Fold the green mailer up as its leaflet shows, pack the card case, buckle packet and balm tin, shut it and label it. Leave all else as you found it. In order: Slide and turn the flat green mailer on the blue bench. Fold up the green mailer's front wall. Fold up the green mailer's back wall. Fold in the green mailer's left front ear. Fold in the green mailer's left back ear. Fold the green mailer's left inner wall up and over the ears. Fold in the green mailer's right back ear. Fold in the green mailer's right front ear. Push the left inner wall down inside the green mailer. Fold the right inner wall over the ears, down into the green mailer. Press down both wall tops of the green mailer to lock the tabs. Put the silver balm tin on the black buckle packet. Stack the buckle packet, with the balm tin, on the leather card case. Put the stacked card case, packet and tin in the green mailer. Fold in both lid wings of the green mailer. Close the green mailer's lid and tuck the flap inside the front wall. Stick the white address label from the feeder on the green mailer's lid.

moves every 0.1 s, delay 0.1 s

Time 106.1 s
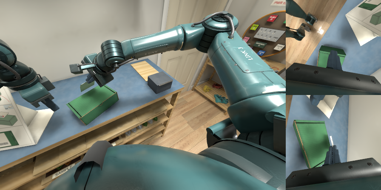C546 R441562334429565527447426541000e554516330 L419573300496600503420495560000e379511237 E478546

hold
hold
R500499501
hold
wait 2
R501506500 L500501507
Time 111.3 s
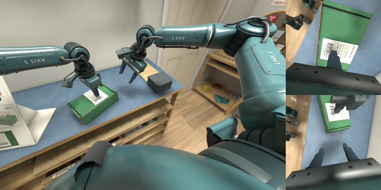C546 R480570350453588508429457556060e577518327 L443587331496600503421495561000e402517271 E478546

L500509500
hold
L500508500
L500500499
L502491498
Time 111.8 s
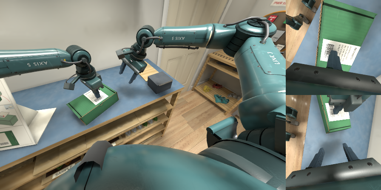C546 R479570350453588508429457556060e577519327 L443588332496600503421495561000e402518271 E478546

L509489493
L517493487
L515505488
L507514495
L501515499
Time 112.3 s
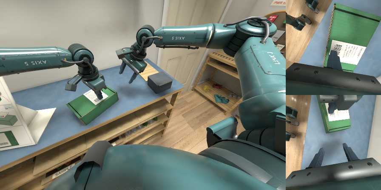C546 R479570350453588508429457556060e577518327 L449587327496600503421495561000e402516271 E478546

L500509500
hold
L500506500
L500496500e501495499
L499484499500500499510e500490497
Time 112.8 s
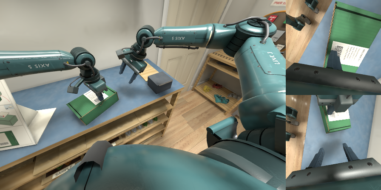C546 R480570350453588508429457556060e577518327 L449589327496600503421495561000e402517271 E478546

L495471494501500499509e494484490
L489467487500500500520
L483471480
L480476476500500500523
L479479475
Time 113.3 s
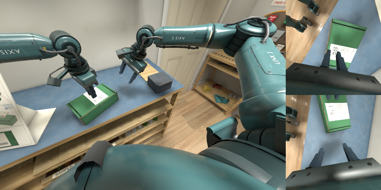C546 R480570350453588508429457556060e577518327 L444575320496600503421495561023e398510265 E478546

L479480474499500500518
L479480474
L479480475500500500509
L483484480
L488489486
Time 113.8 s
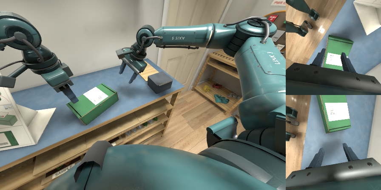C546 R480570350453588508429457556060e577518327 L433564307497600504421495561050e387506250 E478546

L494495494
hold
L500501500
hold
hold
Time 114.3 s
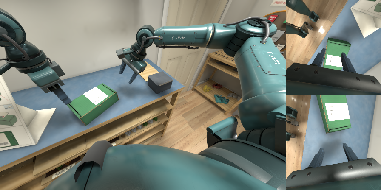C546 R480570350453588508429458556060e577518327 L431562304497600503421496561050e385506245 E478546

L500500500
hold
hold
hold
hold
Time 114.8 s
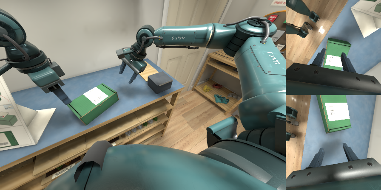C546 R480570350453588508429458556060e577518327 L431562304497600503421496561050e385506245 E478546

hold
hold
hold
hold
hold
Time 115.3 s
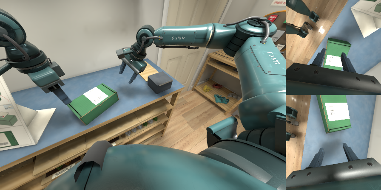C546 R480570350453588508429458556060e577518327 L431562304497600503421496561050e385506245 E478546

done
